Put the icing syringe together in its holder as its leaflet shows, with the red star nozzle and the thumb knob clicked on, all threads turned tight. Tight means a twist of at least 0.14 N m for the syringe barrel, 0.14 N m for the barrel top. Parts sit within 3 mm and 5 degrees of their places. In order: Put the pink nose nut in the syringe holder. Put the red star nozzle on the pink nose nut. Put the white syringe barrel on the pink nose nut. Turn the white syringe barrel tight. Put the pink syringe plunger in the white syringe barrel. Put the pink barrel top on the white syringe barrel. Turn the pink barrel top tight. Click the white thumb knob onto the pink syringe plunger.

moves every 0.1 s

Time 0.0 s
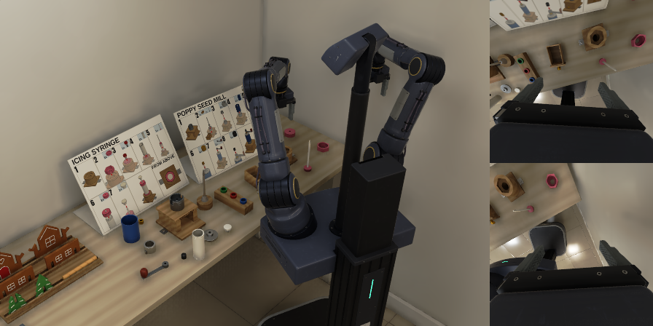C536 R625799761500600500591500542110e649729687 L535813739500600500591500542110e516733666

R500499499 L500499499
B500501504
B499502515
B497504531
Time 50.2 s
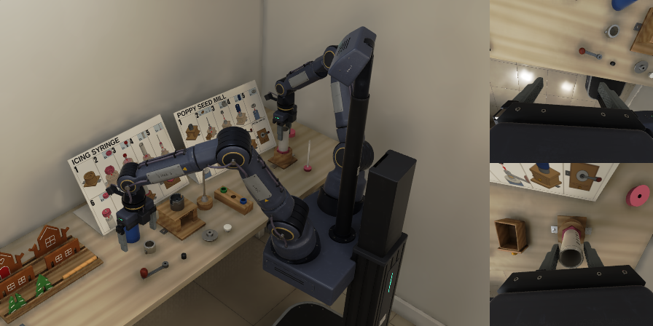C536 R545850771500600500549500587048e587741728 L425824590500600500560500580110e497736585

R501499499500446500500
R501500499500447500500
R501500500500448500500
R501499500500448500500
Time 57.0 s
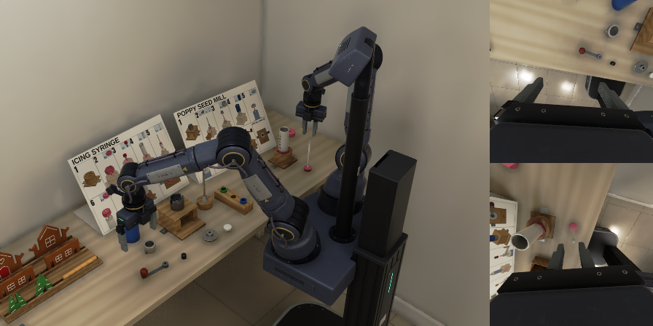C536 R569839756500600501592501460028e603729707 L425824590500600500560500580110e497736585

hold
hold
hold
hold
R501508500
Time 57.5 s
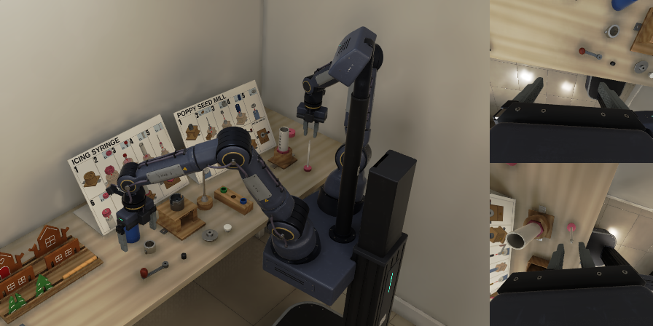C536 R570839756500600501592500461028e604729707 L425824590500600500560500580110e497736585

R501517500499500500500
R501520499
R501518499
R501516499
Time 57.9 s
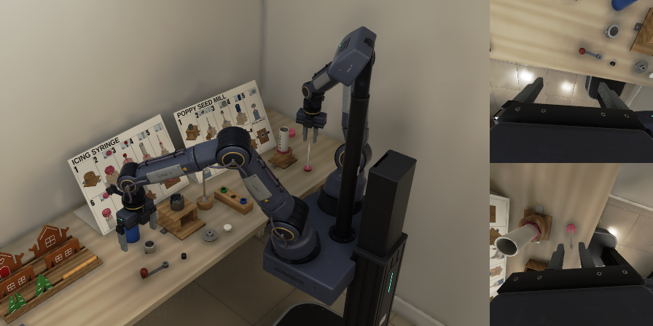C536 R570846756500600500592500461028e598730710 L425824590500600500560500580110e497736585

R501516499
R501516500
R501515500
R501511500
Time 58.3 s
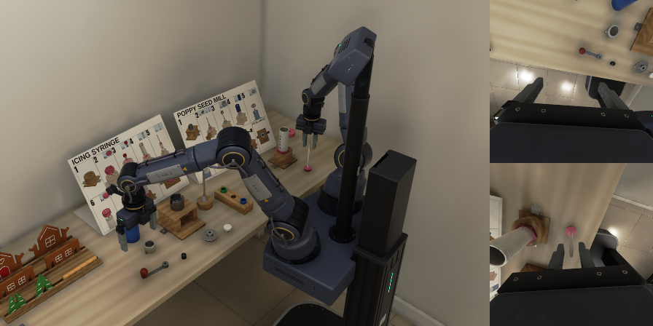C536 R570853756500600500592500461028e592732714 L425824590500600500560500580110e497736585

R501506500
hold
R501500499
R501500499500500500472
hold
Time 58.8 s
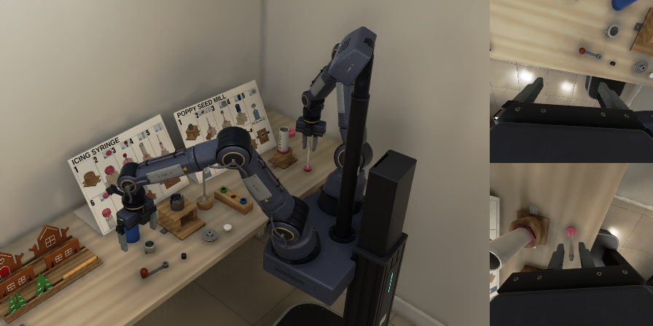C536 R570855756500600500592500461028e591733715 L425824590500600500560500580110e497736585

hold
R501499500
hold
hold
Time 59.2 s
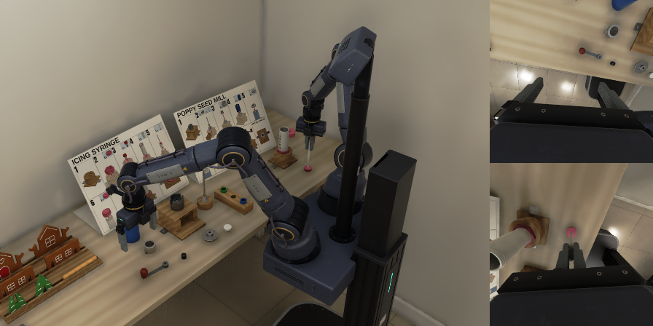C536 R570855756500600500592500461007e591733715 L425824590500600500560500580110e497736585

hold
hold
R501483500500492500500
R500466500500483501500
R499455500500477501500
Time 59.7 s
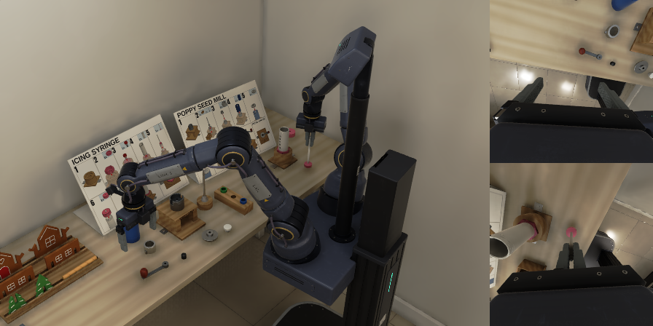C536 R570848756500600500596500472007e597731712 L425824590500600500560500580110e497736585

R498452501500473500500
R496451503500471499500
R493451504500471500500
R489451507500471500500
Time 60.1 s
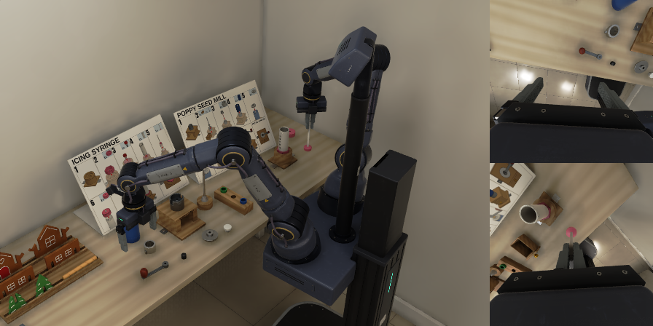C536 R568828757500600500599500513007e610729704 L425824590500600500560500580110e497736585

R485453509500471500500
R478460513500471499500
R471467518500470500500
R464479522499471500500
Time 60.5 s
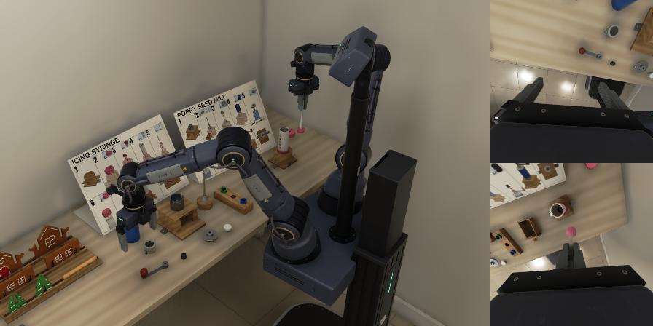C536 R559810763500600500585500553007e607729705 L425824590500600500560500580110e497736585

R461489524500471500500
R468504519500475500500
R480514512500482501500
R492512506500490501500 L502499499
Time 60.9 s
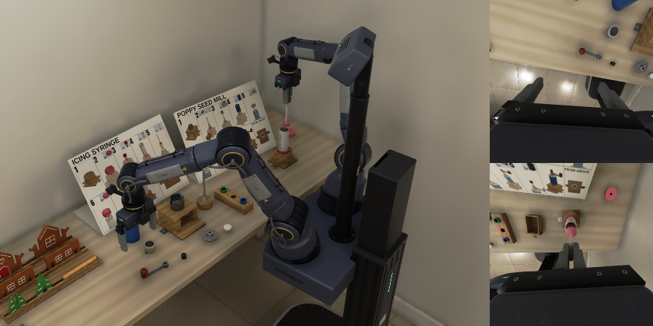C536 R545811771500600499561501579007e593731712 L425824590500600500560500580110e497736585

hold
hold
hold
hold
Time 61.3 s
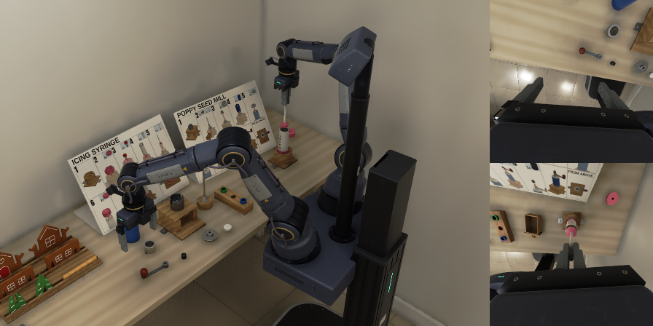C536 R545812771500600499558501581007e592732713 L425824590500600500560500580110e498736585

R501501500501500500500
R501503499
R501505499
R501505499
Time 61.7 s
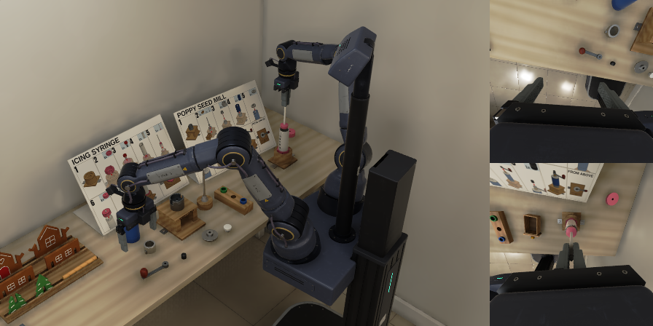C536 R545813771500600500558500581007e592732713 L425824590500600500560500580110e498736585

R501505500
R501505500
R502505499
R502504499
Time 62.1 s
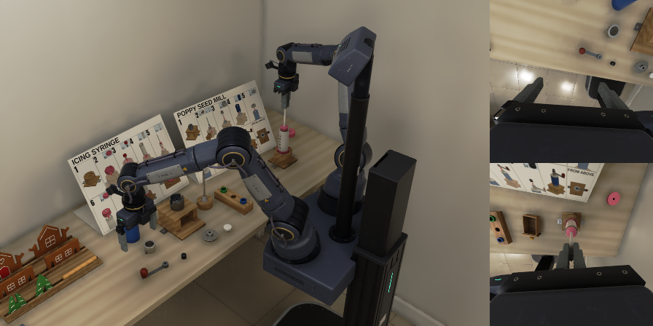C536 R545816771500600500558500581007e592732713 L425824590500600500560500580110e497736585

R501504500
R501504500
R501503499
hold
